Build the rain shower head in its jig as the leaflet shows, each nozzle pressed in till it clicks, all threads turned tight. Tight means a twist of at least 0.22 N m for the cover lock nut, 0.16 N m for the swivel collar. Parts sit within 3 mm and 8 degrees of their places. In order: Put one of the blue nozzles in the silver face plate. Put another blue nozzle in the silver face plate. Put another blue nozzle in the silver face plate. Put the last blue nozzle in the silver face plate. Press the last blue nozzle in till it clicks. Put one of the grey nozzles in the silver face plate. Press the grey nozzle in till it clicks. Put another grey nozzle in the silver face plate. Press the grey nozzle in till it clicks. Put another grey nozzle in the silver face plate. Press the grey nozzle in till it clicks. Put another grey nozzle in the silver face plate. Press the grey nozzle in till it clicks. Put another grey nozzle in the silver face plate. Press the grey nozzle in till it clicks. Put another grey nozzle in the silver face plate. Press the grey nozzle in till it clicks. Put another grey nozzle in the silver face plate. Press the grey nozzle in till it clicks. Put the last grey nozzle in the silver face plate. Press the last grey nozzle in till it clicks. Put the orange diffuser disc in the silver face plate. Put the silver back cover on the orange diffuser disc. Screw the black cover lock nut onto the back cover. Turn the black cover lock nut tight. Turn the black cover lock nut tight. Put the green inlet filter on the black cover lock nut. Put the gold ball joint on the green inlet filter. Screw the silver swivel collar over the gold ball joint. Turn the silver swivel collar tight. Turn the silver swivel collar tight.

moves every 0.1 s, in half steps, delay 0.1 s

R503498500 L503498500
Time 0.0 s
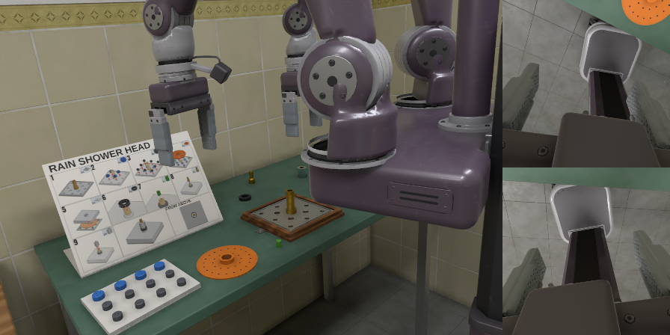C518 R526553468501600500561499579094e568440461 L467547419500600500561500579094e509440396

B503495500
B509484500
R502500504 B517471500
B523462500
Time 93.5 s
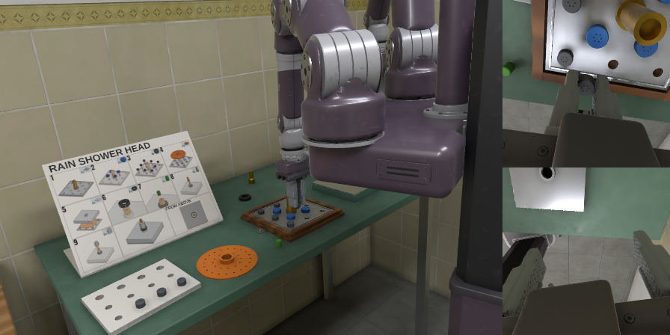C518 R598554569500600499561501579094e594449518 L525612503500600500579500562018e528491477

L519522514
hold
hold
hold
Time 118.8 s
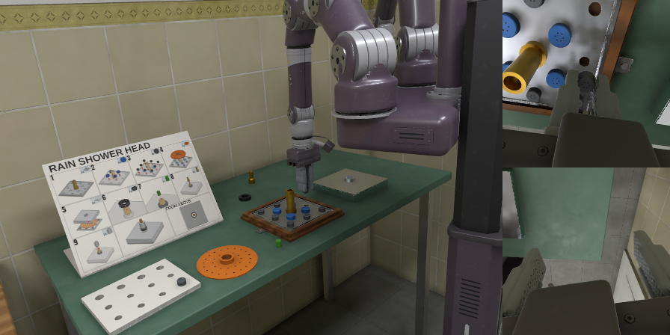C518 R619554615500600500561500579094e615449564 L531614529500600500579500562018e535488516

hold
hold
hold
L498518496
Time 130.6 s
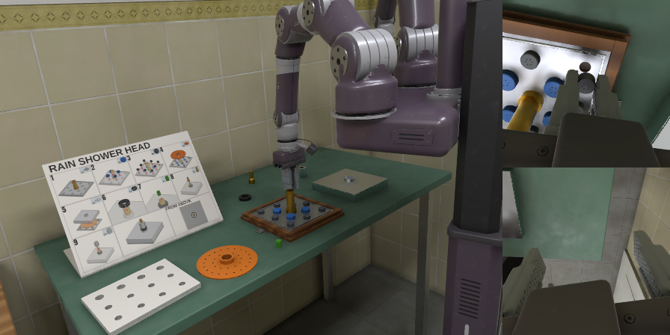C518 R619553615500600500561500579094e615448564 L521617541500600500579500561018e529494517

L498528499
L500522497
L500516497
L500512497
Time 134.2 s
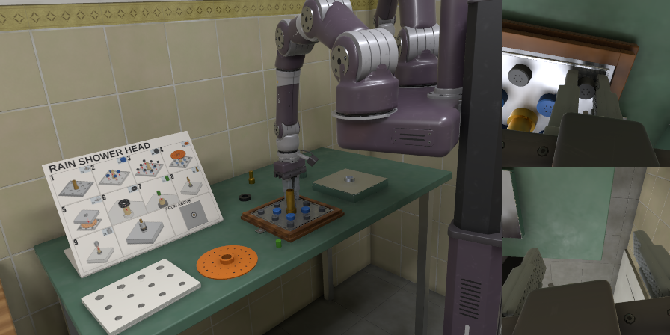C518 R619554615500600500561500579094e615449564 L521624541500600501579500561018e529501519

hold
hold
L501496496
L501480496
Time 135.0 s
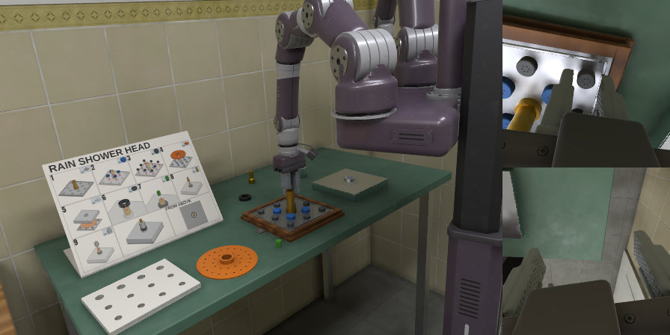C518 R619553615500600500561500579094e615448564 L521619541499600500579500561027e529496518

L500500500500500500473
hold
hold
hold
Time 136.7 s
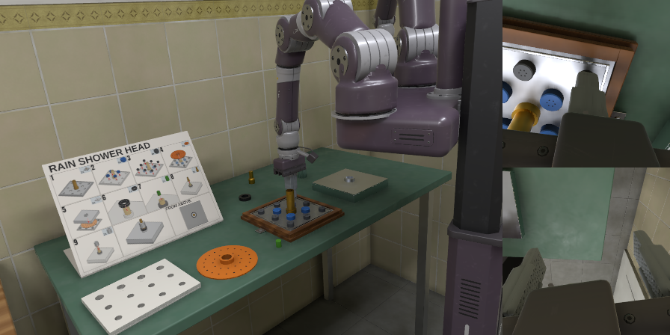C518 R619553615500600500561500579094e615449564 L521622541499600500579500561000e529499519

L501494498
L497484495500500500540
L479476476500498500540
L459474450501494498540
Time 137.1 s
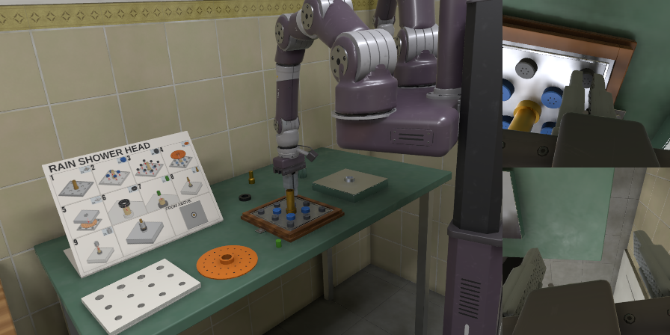C518 R619554616500600500561500579094e615449564 L518619538500600500578500562050e528496517

L439482427501492498519
L427490417500492500500
L422496413499492502500
L419498413499490502500
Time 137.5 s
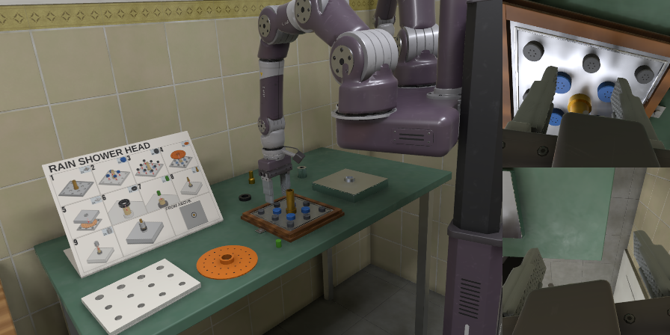C518 R619553615500600500561500579094e615448564 L505617524500600500575500566058e515492508

L421500412500490500500
L422500410500492500500
L422498410499492502500
L423498409499490502500
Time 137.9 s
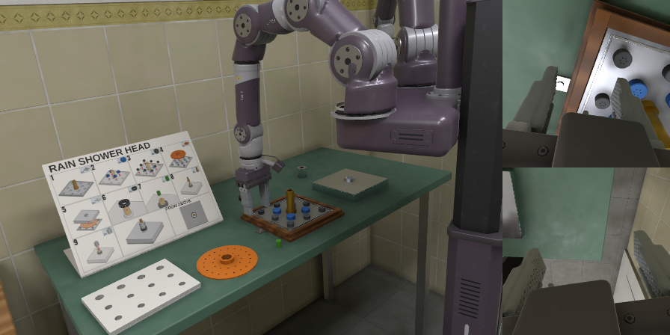C518 R619553615500600500561500579094e615449564 L489617506500600501571499571058e501492495

L427500404499490502500
L430500401499492502500
L440500396499492502500
L451500393500490500500
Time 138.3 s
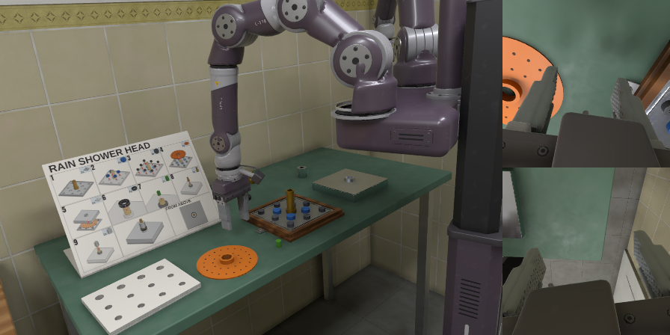C518 R619553615500600500561500579094e615449564 L474617486500600500566500575058e491492479

L475504390500490500500
L493510396499490502500
L505524422
L503534452499496502500
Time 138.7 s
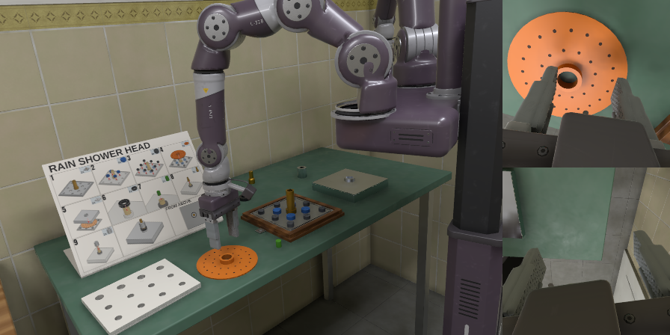C518 R619553615500600500561500579094e615449564 L471620466500600500561500579058e486494463

L501526477
hold
L501500498
hold
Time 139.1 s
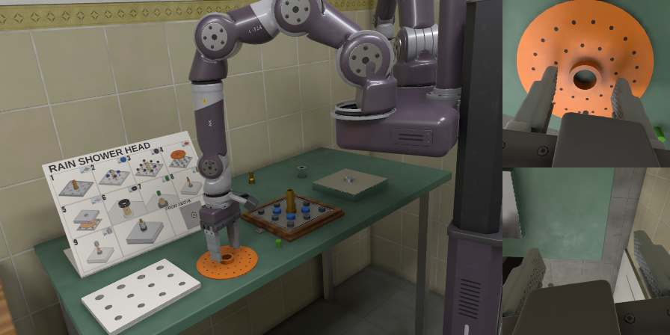C518 R619553615500600500561500579094e615449564 L471623463500600500561500580058e485497461

L501500498
L503512497
L503526497
L503520497
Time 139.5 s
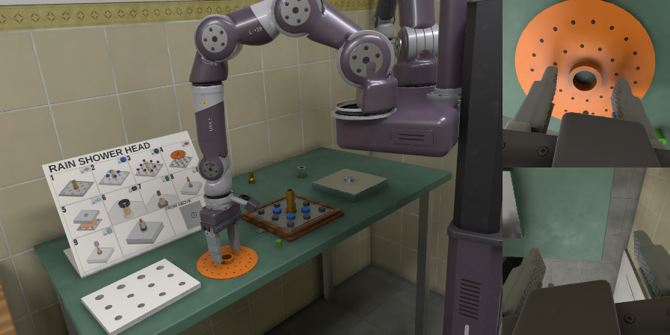C518 R619553615500600500561500579094e615449564 L472626463500600500561500580058e484500461

hold
hold
L501498498500500500460
L501500498500500500460
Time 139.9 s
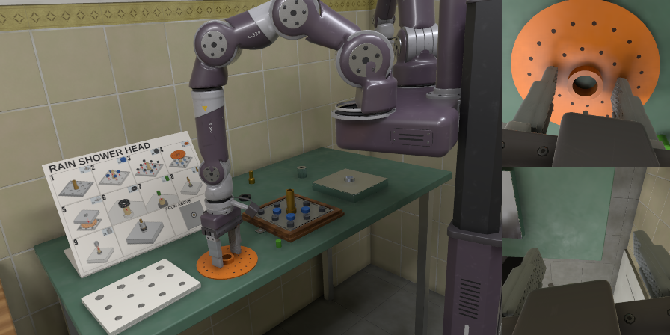C518 R619553615500600500561500579094e615449564 L472627463500600500561500580038e484501461

L501500498500500500462
hold
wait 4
L512474513
L527448529
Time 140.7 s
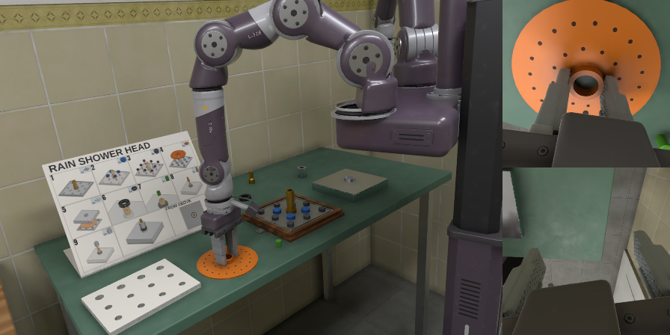C518 R619553615500600500561500579094e615449564 L472627463500600500560500580034e484499462

Re500498500 L544434550e544436541
L558434564e557438553
L564438575e565444560
L567446578e566450561
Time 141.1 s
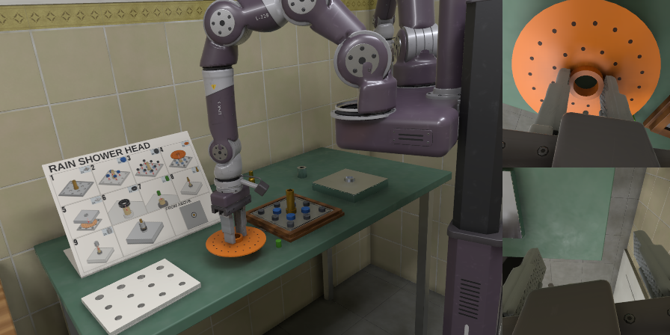C518 R619553615500600500561500579094e615448565 L481614474499600500561500580034e495486472

L569456579
L570460581
L570466583
L570470583e569472561
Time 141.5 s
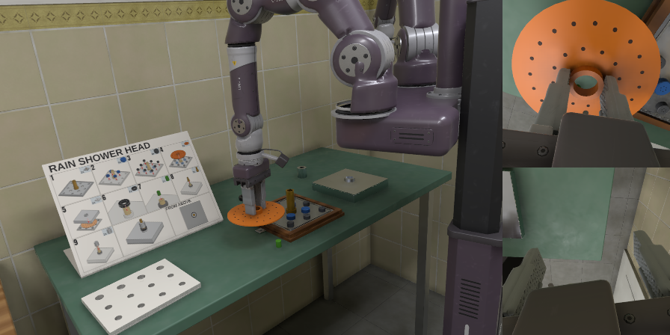C518 R619553615500600500561500579094e615448565 L497604493500600500561500580034e507478486

L571472586e574478555
L570478583e573484551
L566486577e563492547
L557496566e551502542
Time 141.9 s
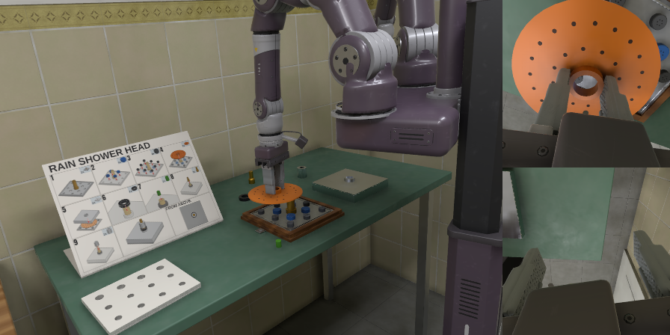C518 R619554615500600500561500579094e615448564 L510600509499600499561501580034e522475497

L543512548e533514535
Re501500498 L529522531e520524526
L514516515
hold
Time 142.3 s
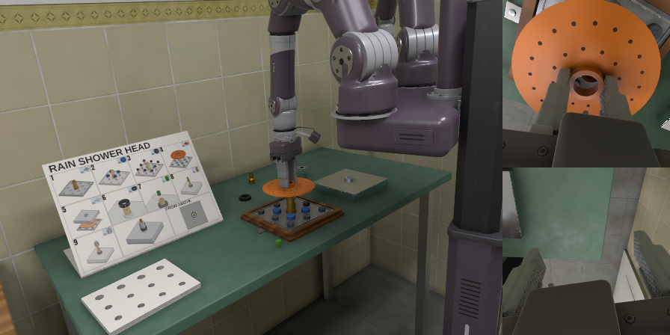C518 R619553615500600500561500579094e615448564 L518603518500600500561500580034e526479502

hold
hold
hold
L500502500
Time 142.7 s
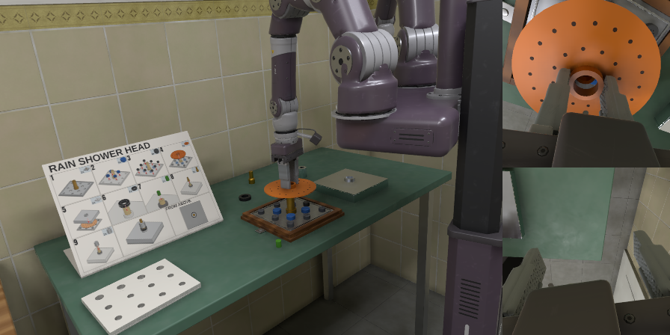C518 R619554615500600500561500579094e615448564 L518603519500600500561500580034e526479502

L498506499
L500508497
L501506496500498500500
L500504497500486500500
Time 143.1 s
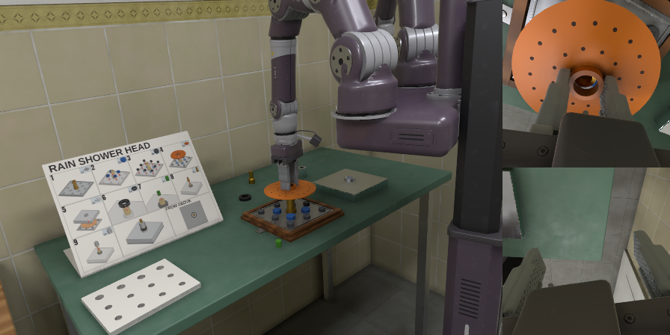C518 R619554615500600500561500579094e615448564 L518605519500600500560500580034e526480503

L500504497500474500500
L500504497502468501500
L501504498502468501500
L501502498500480500500
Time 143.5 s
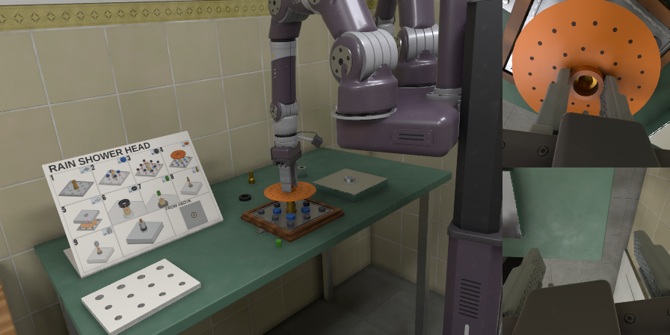C518 R619554615500600500561500579094e615448564 L518606519500600500543500591034e526481504

L500498497500492500500
hold
L500498497
L501502498
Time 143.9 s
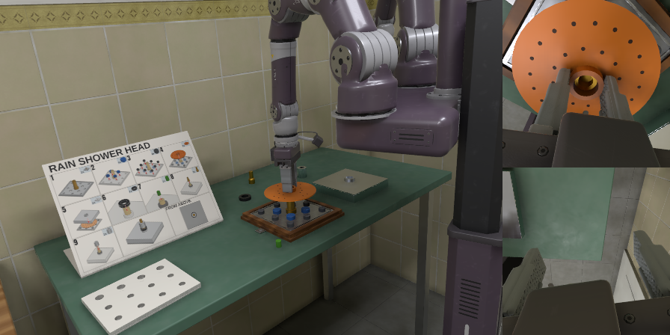C518 R619554615500600500561500579094e615448564 L518606519500600500539500592034e526481504

L500522497
L501544496
L501552496
L500548497
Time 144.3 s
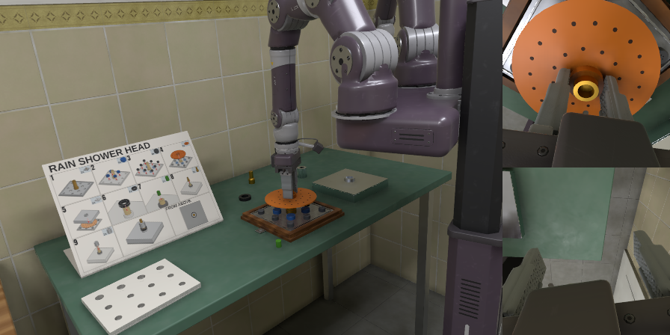C518 R619554615500600500561500579094e615448564 L518614519500600500539500592034e525488506

L500538497
L501524496
L501510496
L500502497500500500516
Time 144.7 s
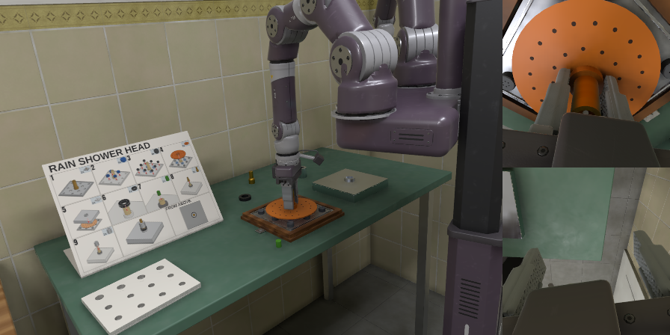C518 R619554615500600500561500579094e615448564 L518620518500600500539500592034e524494508

L500500497
hold
hold
L500496497
L500486497
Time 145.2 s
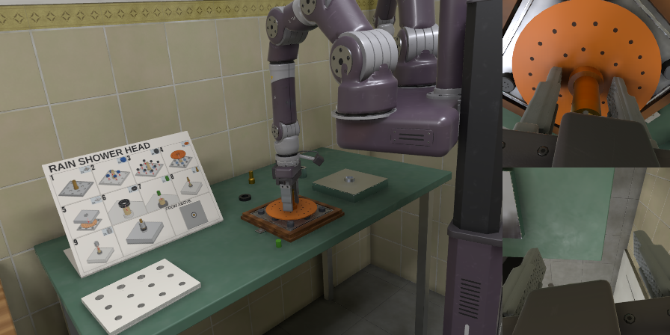C518 R619554615500600500561500579094e615448564 L518620518500600500539500592050e523494508

L501470498500500500508
L501450498500502500500
L503430500500506500500
L507412504500508500500
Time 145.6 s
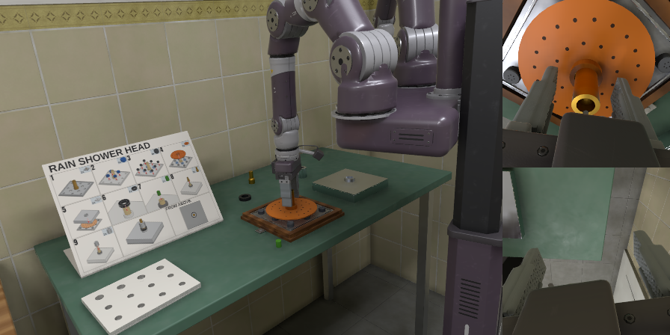C518 R619554615500600500561500579094e615448564 L518613518500600500540500592058e525485505

L515404510500510500500
L530410526500514500500
L548428542500516500500
L565462557498516499500
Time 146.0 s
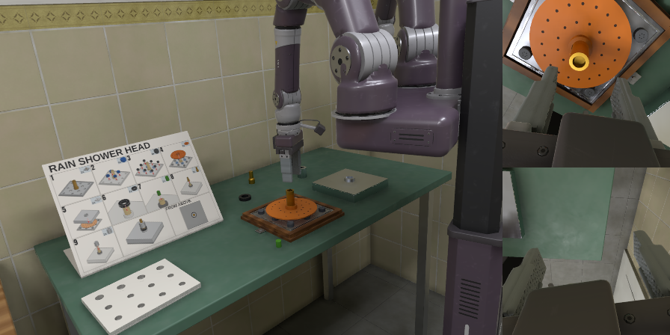C518 R619554615500600500561500579094e615448564 L523594523499600501548500588058e534470501

L575494566498516499500
L580516570500518497500
L578524569501518498500
L577530567501518498500
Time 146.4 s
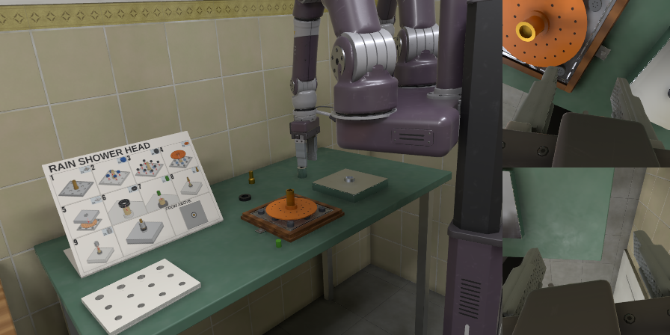C518 R619554615500600500561500579094e615448564 L538593536499600500558501582058e545474508

L577534567501518498500
L577538567501516498500
L577540567501516498500
L577542567501518498500
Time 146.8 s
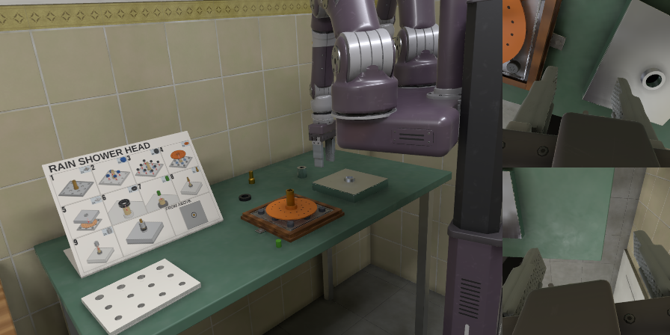C518 R619554615500600500561500579094e615448564 L553601551499600499567501574058e555485517

L574542565501518498500
L566544558504516498500
L556546549504514498500
L540546533501510498500
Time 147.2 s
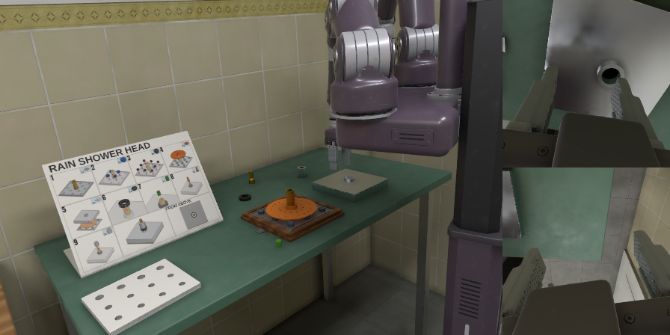C518 R619554615500600500561500579094e615448564 L567610563499600499575501566058e563498523

L525542520501508498500
L513526509
L506510502
L501500498
